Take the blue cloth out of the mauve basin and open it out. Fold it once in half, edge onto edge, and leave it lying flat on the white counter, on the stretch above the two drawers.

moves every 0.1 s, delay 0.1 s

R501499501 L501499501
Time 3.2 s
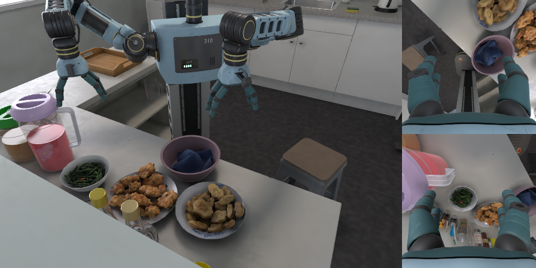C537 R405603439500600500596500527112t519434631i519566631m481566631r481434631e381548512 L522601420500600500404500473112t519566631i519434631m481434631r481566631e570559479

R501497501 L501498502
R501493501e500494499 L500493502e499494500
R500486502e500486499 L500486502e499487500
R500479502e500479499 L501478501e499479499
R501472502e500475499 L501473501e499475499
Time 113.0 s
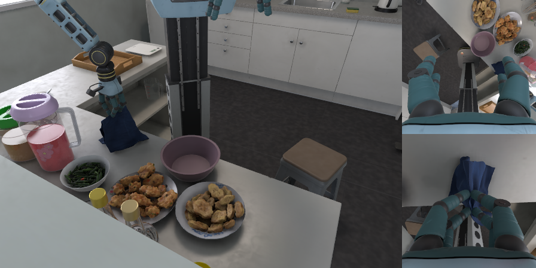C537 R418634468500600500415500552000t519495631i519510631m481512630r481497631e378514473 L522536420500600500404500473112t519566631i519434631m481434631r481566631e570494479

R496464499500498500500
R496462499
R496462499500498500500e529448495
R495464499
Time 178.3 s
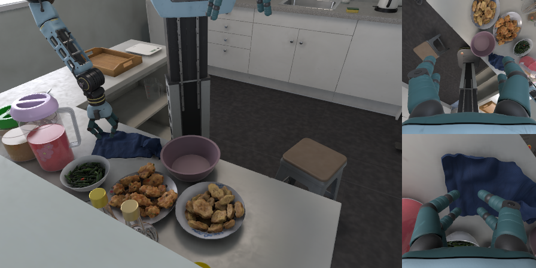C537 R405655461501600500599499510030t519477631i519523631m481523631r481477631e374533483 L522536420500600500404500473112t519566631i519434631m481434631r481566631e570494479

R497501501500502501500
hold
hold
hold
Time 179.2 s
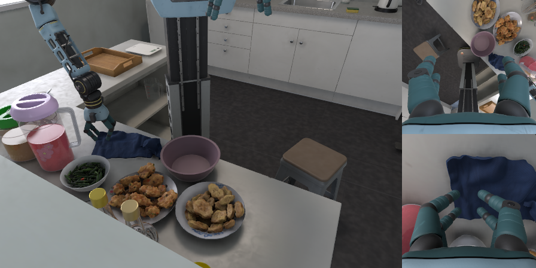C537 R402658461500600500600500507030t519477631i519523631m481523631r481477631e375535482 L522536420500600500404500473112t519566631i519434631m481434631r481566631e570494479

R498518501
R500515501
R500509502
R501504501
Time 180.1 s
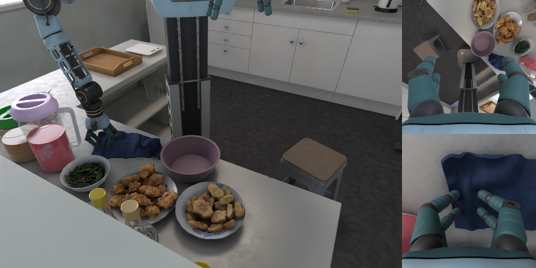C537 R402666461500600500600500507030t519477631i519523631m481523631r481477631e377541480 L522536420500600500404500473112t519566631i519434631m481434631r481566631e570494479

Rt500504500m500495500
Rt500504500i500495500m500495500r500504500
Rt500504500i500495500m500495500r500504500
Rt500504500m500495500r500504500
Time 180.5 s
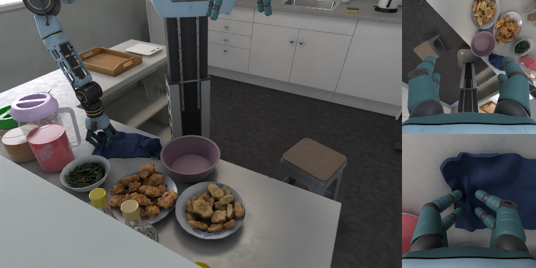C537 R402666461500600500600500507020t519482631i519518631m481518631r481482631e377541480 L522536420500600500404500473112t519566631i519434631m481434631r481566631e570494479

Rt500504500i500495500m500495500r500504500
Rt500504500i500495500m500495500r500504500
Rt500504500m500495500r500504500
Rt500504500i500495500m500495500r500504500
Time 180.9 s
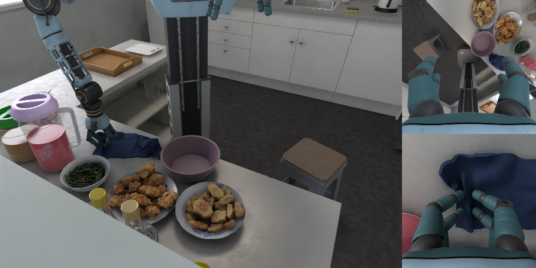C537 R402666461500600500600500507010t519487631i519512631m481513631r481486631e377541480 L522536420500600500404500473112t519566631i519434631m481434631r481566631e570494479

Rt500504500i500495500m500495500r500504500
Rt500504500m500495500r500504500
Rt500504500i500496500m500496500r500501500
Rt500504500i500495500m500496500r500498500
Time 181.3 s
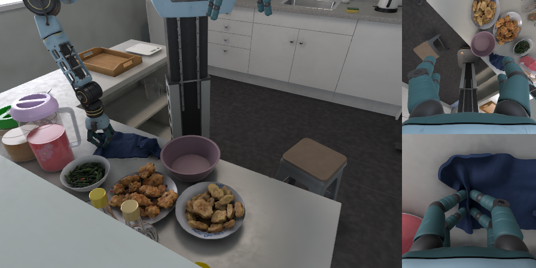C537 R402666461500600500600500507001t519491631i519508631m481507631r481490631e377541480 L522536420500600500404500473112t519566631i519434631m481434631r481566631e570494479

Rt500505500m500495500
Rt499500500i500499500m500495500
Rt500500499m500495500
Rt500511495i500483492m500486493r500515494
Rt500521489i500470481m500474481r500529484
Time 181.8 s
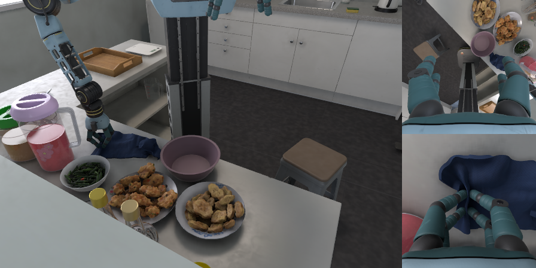C537 R402666461500600500600500507000t519491631i519507632m481503631r481487631e377541480 L522536420500600500404500473112t519566631i519434631m481434631r481566631e570494479

Rt500528482i500461470m500465470r500539473
Rt500528483
Rm500465471r500538474
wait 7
R502488502
R505474503
R507462502
R509458502
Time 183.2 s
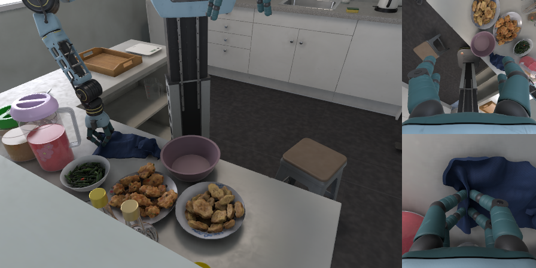C537 R402663461500600500600500507000t519491631i519507631m481503631r481488631e376538481 L522536420500600500404500473112t519566631i519434631m481434631r481566631e570494479

R513456500501502500500
R518455498501504500500
R523453495502507499500
R527451493503509499500
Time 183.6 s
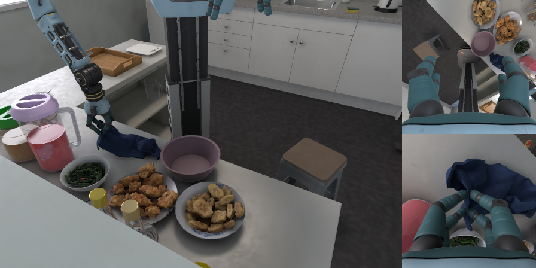C537 R406648461500600501600500505000t519491631i519507631m481503631r481488631e373529485 L522536420500600500404500473112t519566631i519434631m481434631r481566631e570494479

R530450492504511499500
R532449492504512500500
R533449492503512500500
R533449492503512500500e498497503
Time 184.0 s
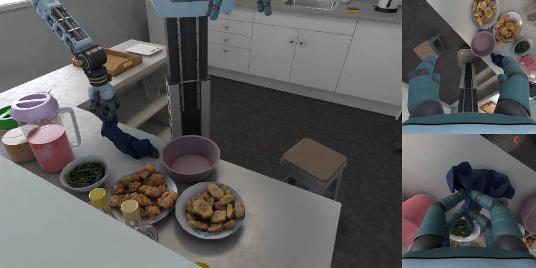C537 R416631458501600504600500492000t519492631i519507631m481503631r481488631e371522489 L522536420500600500404500473112t519566631i519434631m481434631r481566631e570494479

R533449492503511499500
R533449491502511499500
R533449491501511500500
R534450492500511500500
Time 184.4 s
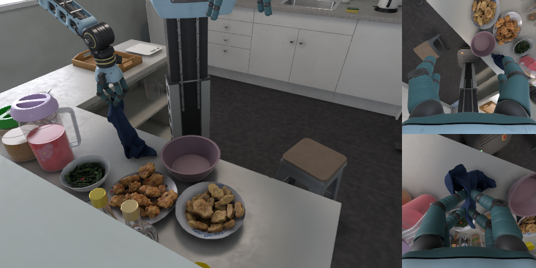C537 R427613454502600507598500478000t518492631i519507631m481503631r481488631e371521489 L522536420500600500404500473112t519566631i519434631m481434631r481566631e570495479

R534450492499511501500
R535451491499511501500
R535451491498510501500
R535451491498510500500e514507467
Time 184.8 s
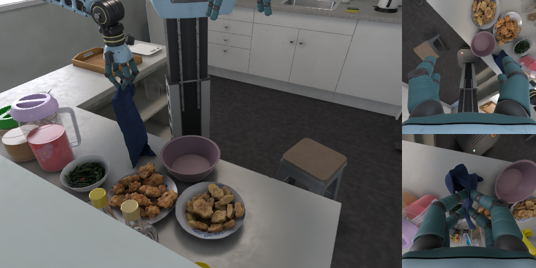C537 R439596451502600506594500465000t518492631i519507631m481503631r481488631e373524484 L522536420500600500404500473112t519566631i519434631m481434631r481566631e570495479

R535450492498510500500e517505465
R533453492498510500500e521501463
R523467495499507500500
R512482498
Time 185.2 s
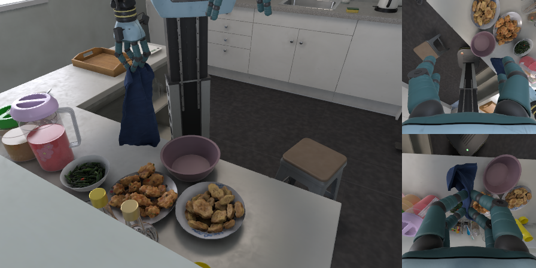C537 R451579447502600503589500454000t518492631i519507631m481503631r481488631e378526473 L522536420500600500404500473112t519566631i519434631m481434631r481566631e570494479

R504494501
hold
hold
hold
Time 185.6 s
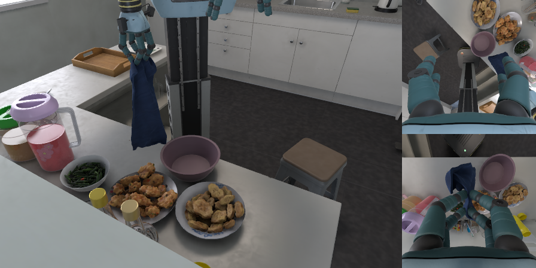C537 R454574446502600503587500451000t518492631i519507631m481503631r481488631e380526469 L522536420500600500404500473112t519566631i519434631m481434631r481566631e570494479

hold
hold
hold
hold
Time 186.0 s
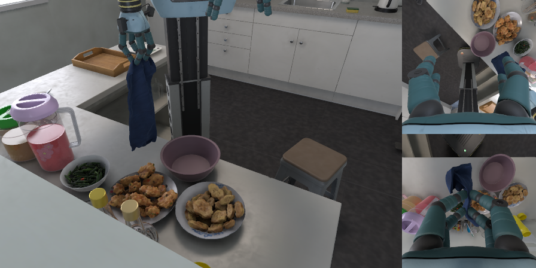C537 R454574446502600503587500451000t518492631i519507631m481503631r481488631e380526469 L522536420500600500404500473112t519566631i519434631m481434631r481566631e570494479

hold
hold
hold
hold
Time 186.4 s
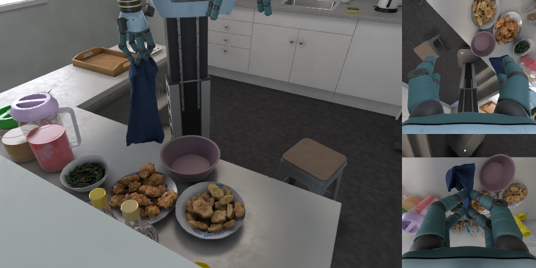C537 R453574446502600503587500451000t518492631i519507631m481503631r481488631e380526469 L522536420500600500404500473112t519566631i519434631m481434631r481566631e570494479

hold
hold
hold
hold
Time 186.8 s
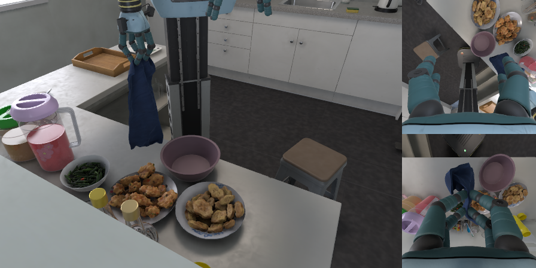C537 R454574446502600503587500451000t518492631i519507631m481503631r481488631e380526469 L522536420500600500404500473112t519566631i519434631m481434631r481566631e570494479

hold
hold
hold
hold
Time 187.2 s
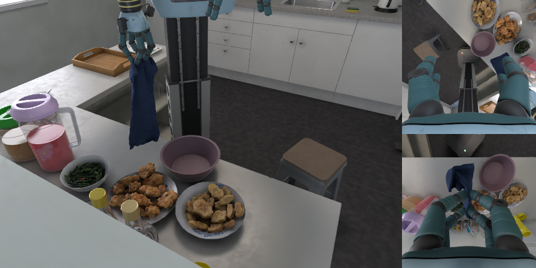C537 R454574446502600503587500451000t518492631i519507631m481503631r481488631e380526469 L522536420500600500404500473112t519566631i519434631m481434631r481566631e570494479

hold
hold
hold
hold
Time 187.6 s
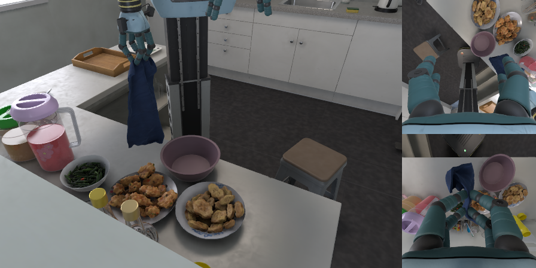C537 R454574446502600503587500451000t518492631i519507631m481503631r481488631e380526469 L522536420500600500404500473112t519566631i519434631m481434631r481566631e570494479

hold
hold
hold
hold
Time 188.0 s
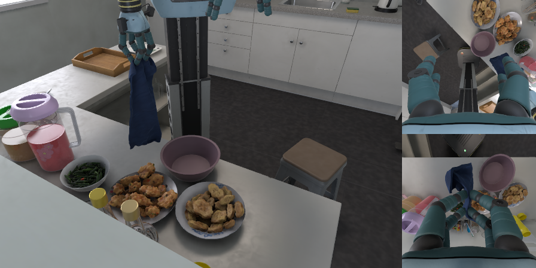C537 R454574446502600503587500451000t518492631i519507631m481503631r481488631e380526469 L522536420500600500404500473112t519566631i519434631m481434631r481566631e570494479

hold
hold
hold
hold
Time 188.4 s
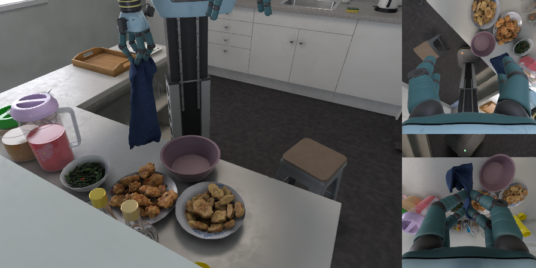C537 R454574446502600503587500451000t518492631i519507631m481503631r481488631e380526469 L522536420500600500404500473112t519566631i519434631m481434631r481566631e570494479

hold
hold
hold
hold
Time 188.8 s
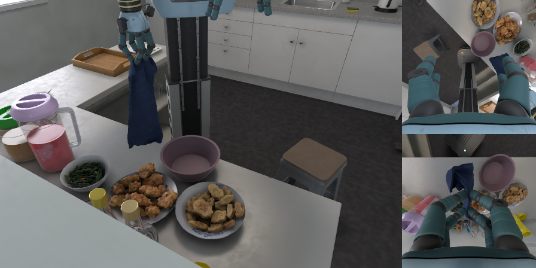C537 R454574446502600503587500451000t518492631i519507631m481503631r481488631e380526469 L522536420500600500404500473112t519566631i519434631m481434631r481566631e570494479

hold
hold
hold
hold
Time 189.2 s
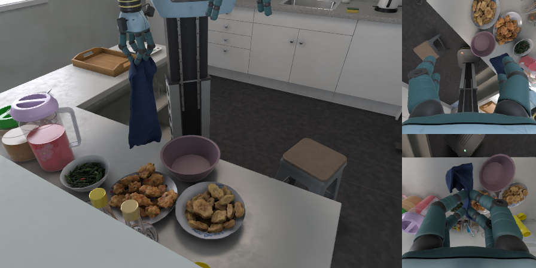C537 R454574446502600503587500451000t518492631i519507631m481503631r481488631e380526469 L522536420500600500404500473112t519566631i519434631m481434631r481566631e570494479

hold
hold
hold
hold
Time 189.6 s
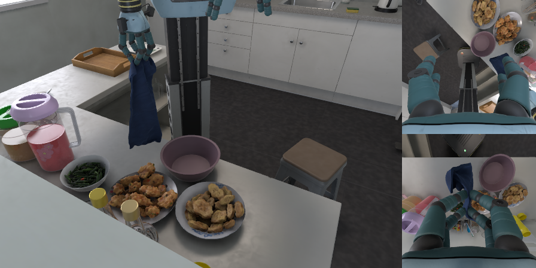C537 R454574446502600503587500451000t518492631i519507631m481503631r481488631e380526469 L522536420500600500404500473112t519566631i519434631m481434631r481566631e570494479

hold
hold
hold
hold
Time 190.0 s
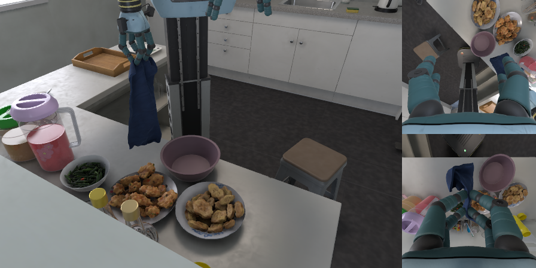C537 R454574446502600503587500451000t518492631i519507631m481503631r481488631e380526469 L522536420500600500404500473112t519566631i519434631m481434631r481566631e570494479

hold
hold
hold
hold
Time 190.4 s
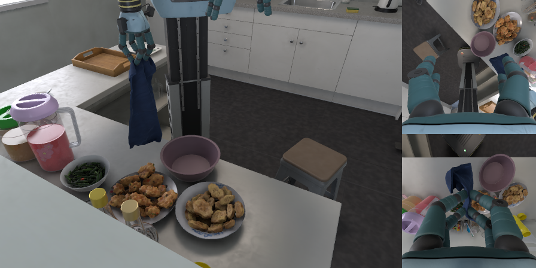C537 R454574446502600503587500451000t518492631i519507631m481503631r481488631e380526469 L522536420500600500404500473112t519566631i519434631m481434631r481566631e570494479

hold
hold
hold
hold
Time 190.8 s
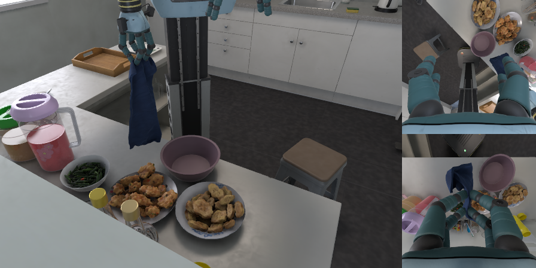C537 R454574446502600503587500451000t518492631i519507631m481503631r481488631e380526469 L522536420500600500404500473112t519566631i519434631m481434631r481566631e570494479

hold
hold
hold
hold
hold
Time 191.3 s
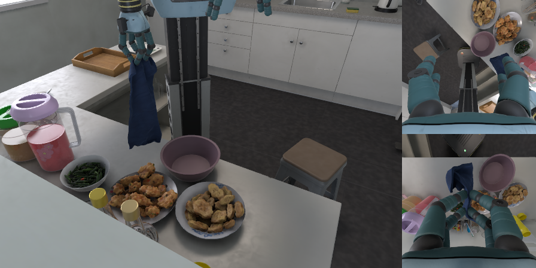C537 R454574446502600503587500451000t518492631i519507631m481503631r481488631e380526469 L522536420500600500404500473112t519566631i519434631m481434631r481566631e570494479

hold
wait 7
R496510507500501500500
R491521512501501500500
R485530516502500499500
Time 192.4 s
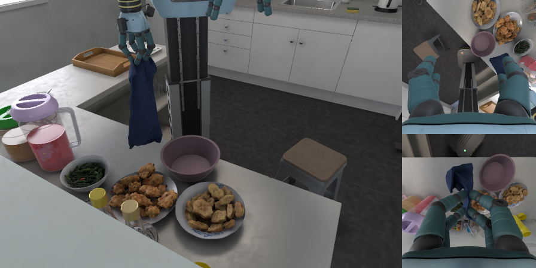C537 R453575447502600503587500451000t518492631i519507631m481503631r481488631e380526470 L522536420500600500404500473112t519566631i519434631m481434631r481566631e570494479

R482532518503500499500
R477532518503500498500
R473533518504500498500
R470533518505500497500
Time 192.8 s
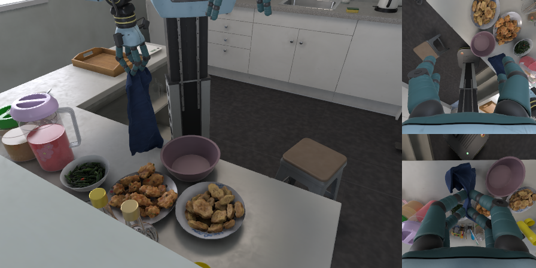C537 R447587452504600506587500451000t518492631i519507631m481503631r481488631e375525479 L522536420500600500404500473112t519566631i519434631m481434631r481566631e570494479

R469533520505500498500
R468532521
R467532522503500500500
R466533521
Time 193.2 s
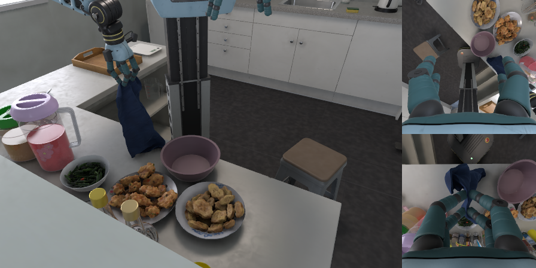C537 R436599459507599512587500451000t518492631i519507631m481503631r481488631e371520491 L522536420500600500404500473112t519566631i519434631m481434631r481566631e570494479

R466534520501500501500
R466535519500500503500
R466534519
R465534519500500504500
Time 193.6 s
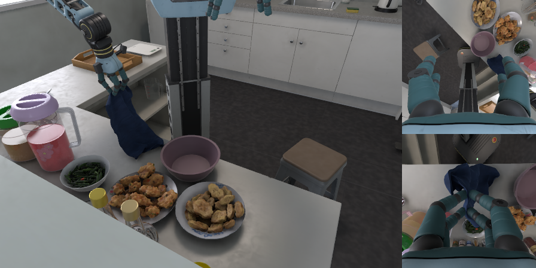C537 R424611466506599514587502451000t518492631i519507631m481503631r481488631e370515498 L522536420500600500404500473112t519566631i519434631m481434631r481566631e570494479

R465534519500500504500
R465534519499500504500e500503502
R465533520499500505500
R465533520498500505500
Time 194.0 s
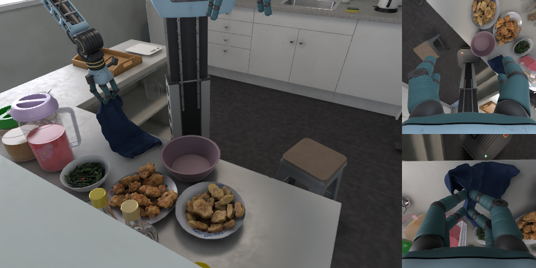C537 R411624472502599514587505451000t518492631i519507631m481503631r481488631e370514499 L522536420500600500404500473112t519566631i519434631m481434631r481566631e570494479

R465533521498500506500
R465533520498500506500
R465532520498500506500
R465532520498499506500
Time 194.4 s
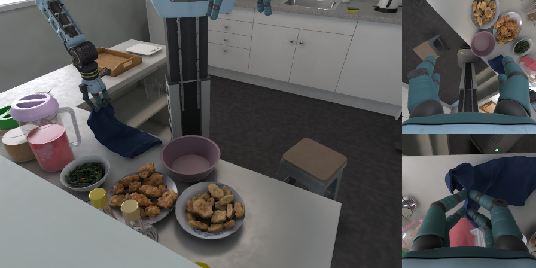C537 R398636478496599511587509451000t518491631i519507631m481503631r481488631e370516497 L522536420500600500404500473112t519566631i519434631m481434631r481566631e570494479

R465532520498499506500
R467531520498499506500
R470530518
R476527515498500502500
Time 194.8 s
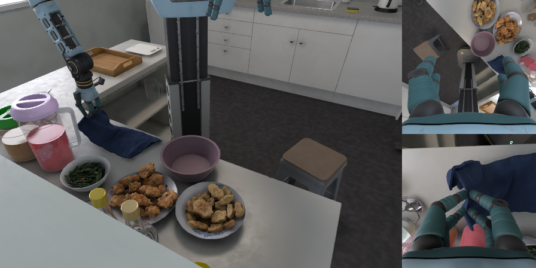C537 R385648485489599509586514452000t518491631i519507631m481503631r481488631e370521494 L522536420500600500404500473112t519566631i519434631m481434631r481566631e570494479

R482525512498500500500
R488523508497500497500
R493521505496500494500
R498520501494500492500
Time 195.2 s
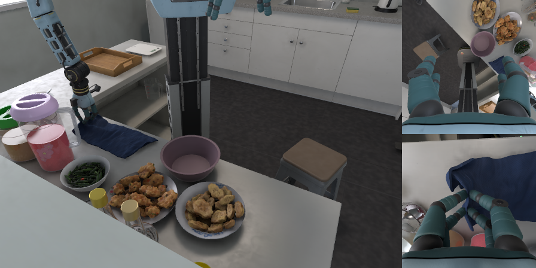C537 R378657489489599507587513452000t518491631i519507631m481503631r481488631e371528489 L522536420500600500404500473112t519566631i519434631m481434631r481566631e570494479

R502518501494500490500
R503512501
hold
R502501501499501499500
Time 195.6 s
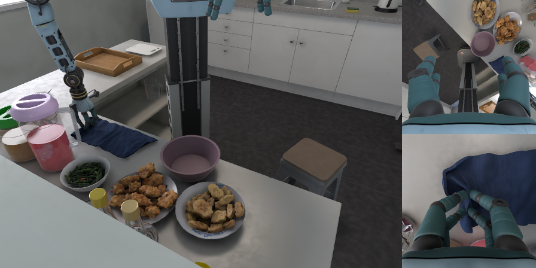C537 R378664489499600500587501451000t518492631i519507631m481503631r481488631e373533487 L522536420500600500404500473112t519566631i519434631m481434631r481566631e570494479

hold
hold
R500499501500500500500
hold
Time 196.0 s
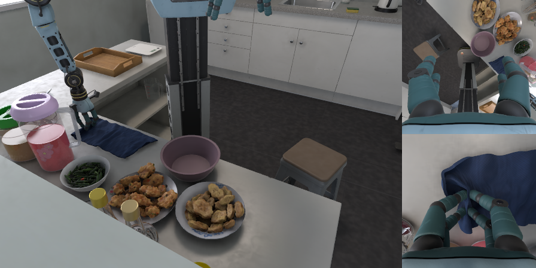C537 R378665489500600500587500451000t518492631i519507631m481503631r481488631e373533487 L522536420500600500404500473112t519566631i519434631m481434631r481566631e570494479

hold
hold
R501500501
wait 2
Re500501503
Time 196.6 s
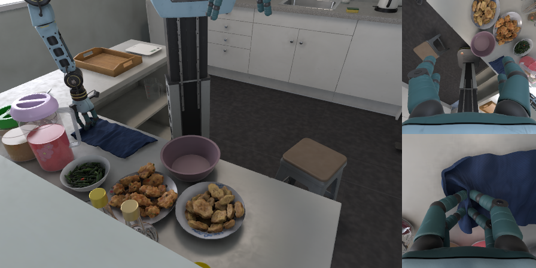C537 R378665489500600500587500451000t518492631i519507631m481503631r481488631e373533487 L522536420500600500404500473112t519566631i519434631m481434631r481566631e570494479

hold
Re498499507
hold
hold
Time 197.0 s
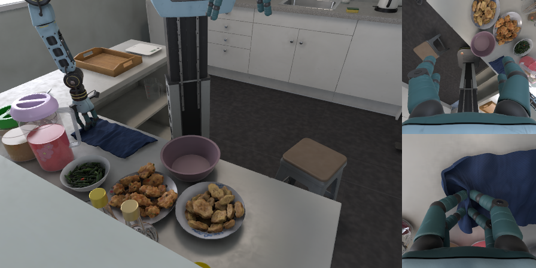C537 R378665489500600500587500451000t518492631i519507631m481503631r481488631e373533488 L522536420500600500404500473112t519566631i519434631m481434631r481566631e570494479

Re498500506
hold
hold
Re498500507
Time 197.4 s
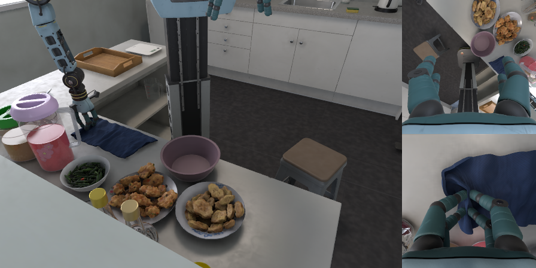C537 R378665489500600500587500451000t518492631i519507631m481503631r481488631e372533490 L522536420500600500404500473112t519566631i519434631m481434631r481566631e570494479

hold
Re498501508
hold
Re497501512
